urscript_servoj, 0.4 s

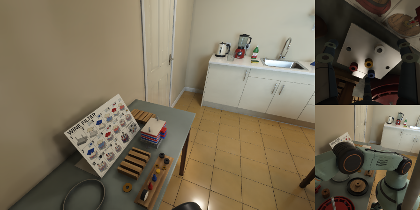R joints -47 59 57 -5 61 140, 441 490 900, 0 0 -100, 0 -100 0, 142, tips 0 -82 147, 72 41 147, -71 41 147. Torso joints 304. Base. Head -66 32. Camera 7 129 1578, 35 -77 -53, -91 -41 0
servoj([-0.8241, 1.0294, 0.9888, -0.0859, 1.0597, 2.4381])
rq_move(0)
set_thumb([0.000, -0.082, 0.147])
set_index([0.072, 0.041, 0.147])
set_middle([-0.071, 0.041, 0.147])
set_torso([0.304])
set_base([0.000, 0.000, 0.0000])
set_head([-1.1440, 0.5611])

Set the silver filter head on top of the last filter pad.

servoj([-0.8231, 1.0405, 0.9908, -0.0865, 1.0458, 2.4386])
rq_move(8)
set_thumb([0.000, -0.077, 0.147])
set_index([0.067, 0.038, 0.147])
set_middle([-0.066, 0.038, 0.147])
set_head([-1.1418, 0.5616])
